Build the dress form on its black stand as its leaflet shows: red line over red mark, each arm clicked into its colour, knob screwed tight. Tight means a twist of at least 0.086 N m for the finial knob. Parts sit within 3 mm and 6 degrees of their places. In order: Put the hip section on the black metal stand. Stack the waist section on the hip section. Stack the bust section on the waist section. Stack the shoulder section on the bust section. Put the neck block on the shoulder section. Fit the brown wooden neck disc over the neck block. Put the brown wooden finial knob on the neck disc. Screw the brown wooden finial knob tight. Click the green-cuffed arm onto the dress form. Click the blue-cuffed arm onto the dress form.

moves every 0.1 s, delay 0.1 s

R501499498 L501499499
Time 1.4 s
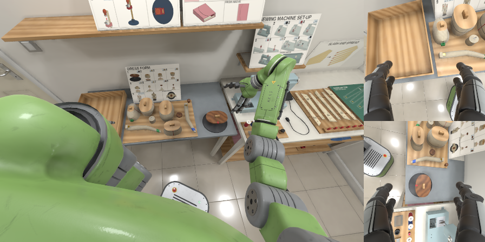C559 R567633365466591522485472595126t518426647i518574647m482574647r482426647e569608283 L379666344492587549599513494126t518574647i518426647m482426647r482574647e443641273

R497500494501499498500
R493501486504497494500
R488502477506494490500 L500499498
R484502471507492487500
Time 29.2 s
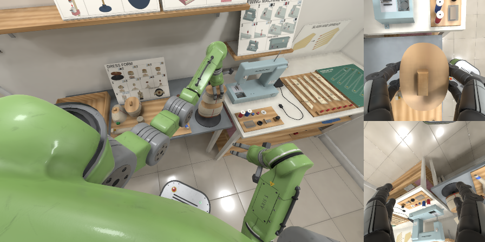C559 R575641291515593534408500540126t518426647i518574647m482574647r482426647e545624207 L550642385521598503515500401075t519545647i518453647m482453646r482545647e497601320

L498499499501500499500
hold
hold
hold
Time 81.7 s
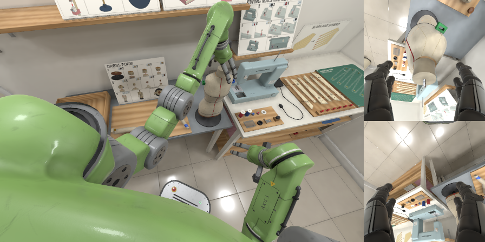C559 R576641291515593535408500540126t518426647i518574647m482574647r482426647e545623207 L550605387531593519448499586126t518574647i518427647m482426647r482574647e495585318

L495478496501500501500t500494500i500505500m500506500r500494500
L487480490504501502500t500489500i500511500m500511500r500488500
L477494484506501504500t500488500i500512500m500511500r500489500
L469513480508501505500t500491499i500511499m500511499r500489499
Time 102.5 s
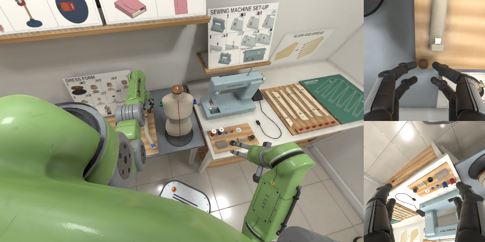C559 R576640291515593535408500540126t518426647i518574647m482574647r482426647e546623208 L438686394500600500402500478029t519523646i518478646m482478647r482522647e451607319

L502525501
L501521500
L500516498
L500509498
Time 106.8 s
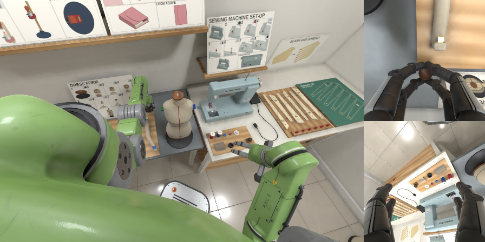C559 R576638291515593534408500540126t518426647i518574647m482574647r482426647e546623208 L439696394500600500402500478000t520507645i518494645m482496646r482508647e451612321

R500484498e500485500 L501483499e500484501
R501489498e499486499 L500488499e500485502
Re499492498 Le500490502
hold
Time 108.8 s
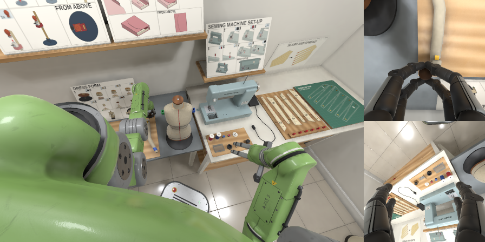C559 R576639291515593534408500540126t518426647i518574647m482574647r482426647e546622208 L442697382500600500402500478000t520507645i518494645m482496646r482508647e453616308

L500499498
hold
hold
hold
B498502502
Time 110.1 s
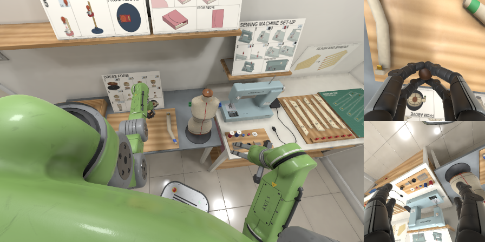C559 R576639291515593535408500540126t518426647i518574647m482574647r482426647e547622207 L442697382500600500402500478000t520507645i518494645m482496646r482508647e454616307

B459529529
B468523523
B478516516
B489508508
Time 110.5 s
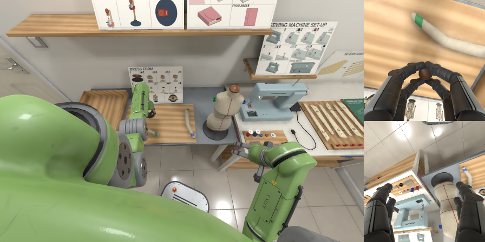C559 R577639292515593535408500540126t518426647i518574647m482574647r482426647e548622209 L443697382500600500402501478000t520507645i518494645m482496646r482508647e455616308

hold
hold
hold
hold
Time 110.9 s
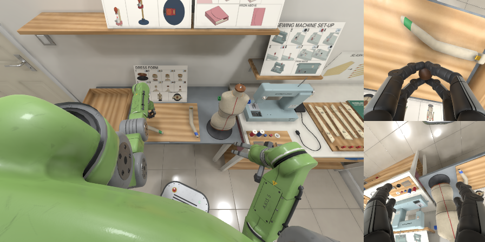C559 R577639291515593535408500540126t518426647i518574647m482574647r482426647e546622208 L443697382500600500402500478000t520507645i518494645m482496646r482508647e454616308

hold
hold
hold
hold
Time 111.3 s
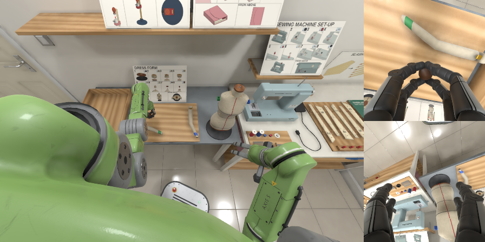C559 R576639291515593535408500540126t518426647i518574647m482574647r482426647e546622207 L442697382500600500402500478000t520507645i518494645m482496646r482508647e453616307

hold
L511489499504495500500
L520478497509489499500
L528469494512484498500
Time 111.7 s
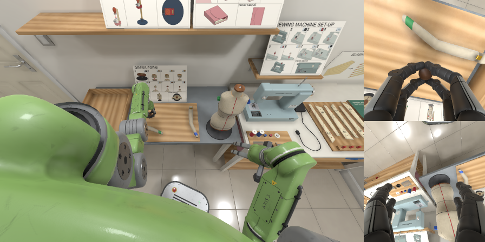C559 R576639291515593534408500540126t518426647i518574647m482574647r482426647e546622207 L443696382500600502403501475000t520507645i518494645m482496646r482508647e454616305

L533463494514481496500
L537460495515479495500
L538461496513479494500
L539462498510480492500
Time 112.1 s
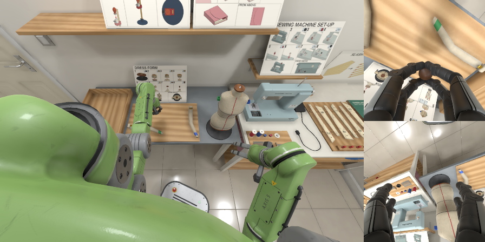C559 R576639291515593534408500540126t518426647i518574647m482574647r482426647e546622208 L457681381501597523413512452000t520507645i518494645m482496646r482508647e459617290

L539463499508480490500
L539464499506480490500e507496491
L539464499503481489500
L540463499501481488500
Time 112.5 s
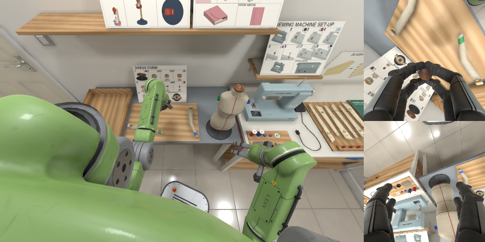C559 R576639291515593534408500540126t518426647i518574647m482574647r482426647e546622208 L474665381504593536434529431000t520507645i518494645m482496646r482508647e463614282

L541464499499481488500
L541465499498482488500
L541466498497482488500
L541466497497481488500
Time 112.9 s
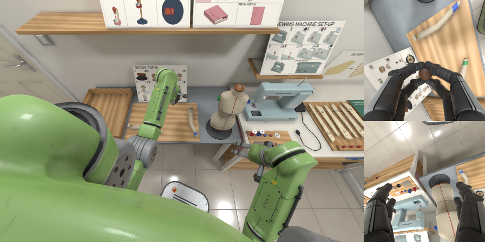C559 R576639291515593534408500540126t518426647i518574647m482574647r482426647e546622208 L492649381509592538462538416000t520507645i518494645m482496646r482508647e466608285

L542466497496481488500
L542467496496482488500
L542468494496482489500
L543469493495481489500
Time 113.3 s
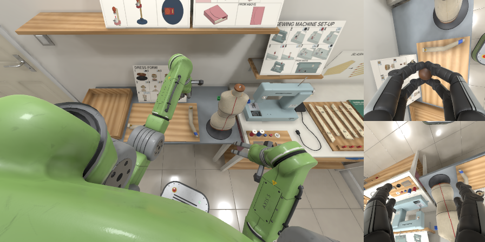C559 R576639291515593534408500540126t518426647i518574647m482574647r482426647e546622208 L510635380515592536494538408000t520507645i518494645m482496646r482508647e472601290

L543469493494481489500
L544470493493481491500
L544471493492481492500
L545472492491481494500
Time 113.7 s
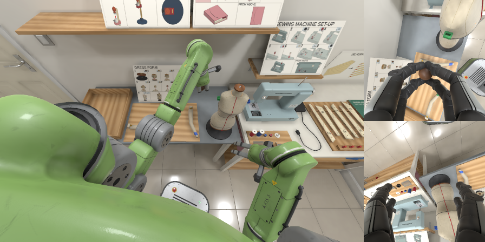C559 R576639291515593535408500540126t518426647i518574647m482574647r482426647e546622208 L529622377518593533525528407000t520507645i518494645m482496646r482508647e481593295

L546473492489481497500
L547474492487480500500
L548475492486480501500
L544477492488481503500
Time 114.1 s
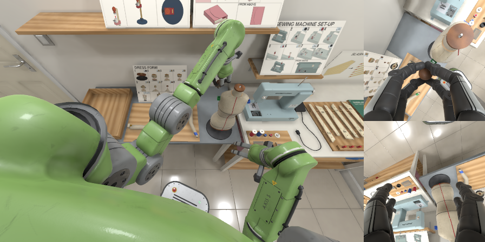C559 R576639291515593535408500540126t518426647i518574647m482574647r482426647e546622208 L549611374513597522552512416000t520507645i518494645m482496646r482508647e494576304

Re500499501 L539480493489483504500e543479526
L535484493490485504500e539479523
L530491494491486504500
Re500500501 L522496495494489503500e523475512
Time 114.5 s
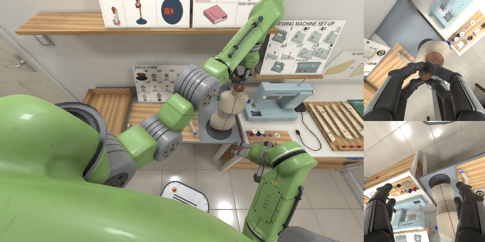C559 R575639291515593534408500540126t518426647i518574647m482574647r482426647e545622207 L566604370503600506572502431000t520507645i518494645m482496646r482508647e512563314

L510502497e511497506
R498499499 L501503499500499499500e503508503
L498502500
hold
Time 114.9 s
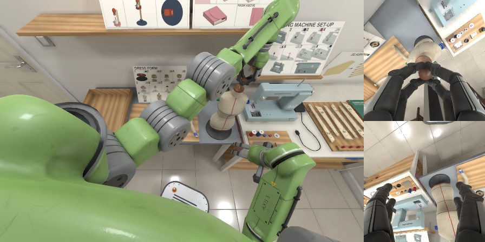C559 R575640291515593535408500540126t518426647i518574647m482574647r482426647e545623207 L573605369499600500578501438000t520507645i518494645m482496646r482508647e518558317

hold
hold
hold
hold
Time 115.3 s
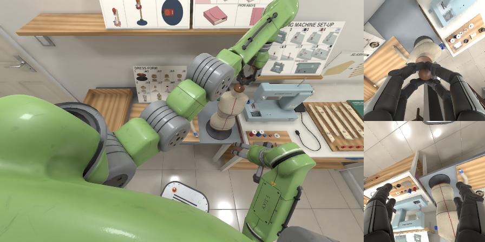C559 R576640291515593535408500540126t518426647i518574647m482574647r482426647e545623207 L573605369500600500578500438000t520507645i518494645m482496646r482508647e518558317

hold
L496499499
L495499499
hold
L498500499
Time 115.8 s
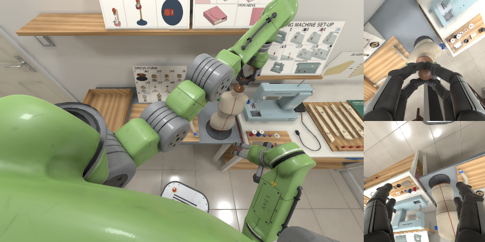C559 R575640291515593535408500540126t518426647i518574647m482574647r482426647e545623207 L572605369500600500578500438000t520507645i518494645m482496646r482508647e518559317

hold
hold
hold
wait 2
L497504499
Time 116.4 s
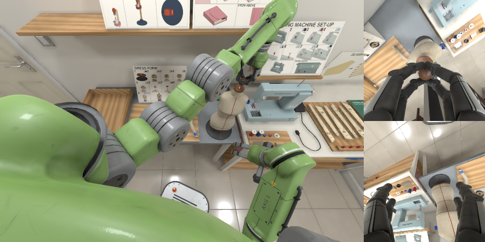C559 R575640291515593535408500540126t518426647i518574647m482574647r482426647e545623207 L572605369500600500578500438000t520507645i518494645m482496646r482508647e518559317

L496508499
L497509499
L498507500
L498507499
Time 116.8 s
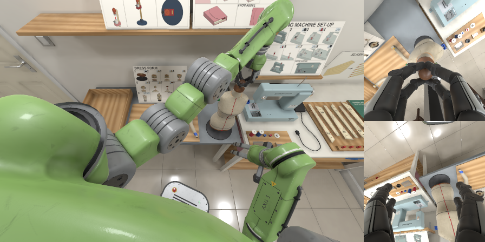C559 R576640291515593535408500540126t518426647i518574647m482574647r482426647e545623207 L572608369500600500578500438000t520507645i518494645m482496646r482508647e517561317

L499504499
L499502499500500499500
hold
hold
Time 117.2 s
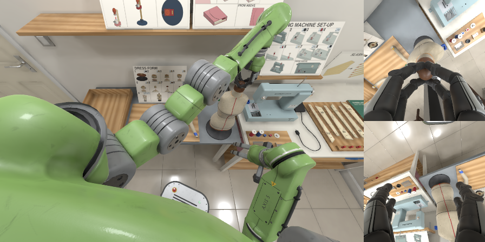C559 R576640291515593535408500540126t518426647i518574647m482574647r482426647e545623208 L572609370500600500578500438000t520507645i518495645m482496646r482508646e517563317

hold
L499501499500522500500
L499501499500544500500t498492496i500515493m500517491r500481491
L499501499500553500500e503513503
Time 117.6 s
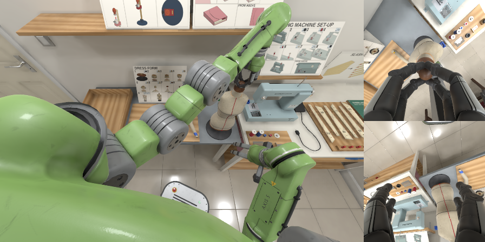C559 R576640291515593535408500540126t518426647i518574647m482574647r482426647e545623208 L572609370500600500563500422000t520507645i518494645m482497646r482508646e517563317

L499501499500554500500m500516491r500482491
L500501498500554500500t499493497m500516492r500482492
L499501498500554500500i500514494r500483492e501503500
L499501498500553500500e500500500
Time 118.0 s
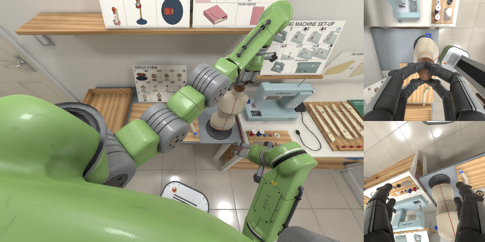C559 R576639291515593534408500540126t518426647i518574647m482574647r482426647e545622208 L572608369500600500489500401000t520507645i518494645m482496646r482508647e518567318

L499501498500553500500
L499501498500554500500e500502500
L498501498500554500500
L498501498500554500500e499499500
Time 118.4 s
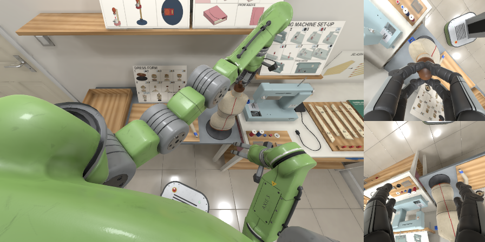C559 R575639291515593535408500540126t518426647i518574647m482574647r482426647e545622208 L572609369500600500421500438000t520507645i518494646m482496646r482508647e518567318

L498501498500554500500
L497501497500554500500
L497501497499553500500
L497501498499553500500
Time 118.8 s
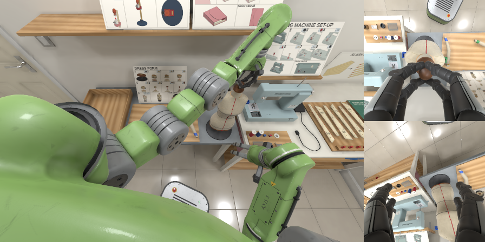C559 R575640291515593535408500540126t518426647i518574647m482574647r482426647e545623207 L573610369501600500401500514000t520507645i518494646m482496646r482508647e518569318

L497501499500553500500
L497501499500553500500
L497501499500554500500
L496501499500554500500
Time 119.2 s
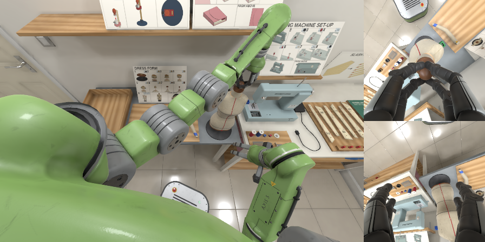C559 R575640291515593535408500540126t518426647i518574647m482574647r482426647e545623207 L572610369500600500440501580000t520507645i518494646m482496646r482508647e519572318

L496500499500553500500
L497500500500553500500
L497500500500553500500
L496500500501553500500
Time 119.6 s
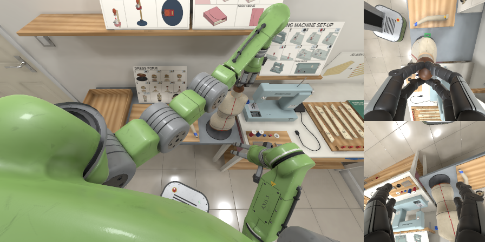C559 R576640291515593535408500540126t518426647i518574647m482574647r482426647e545623207 L572610369500600499526501597000t520507645i518494646m482496646r482508647e520575319

L497500500501553500500
L497500500500553500500
L497500499500553500500m500515492
L498500500500553500500t499497498i500508496m500508495r500489495
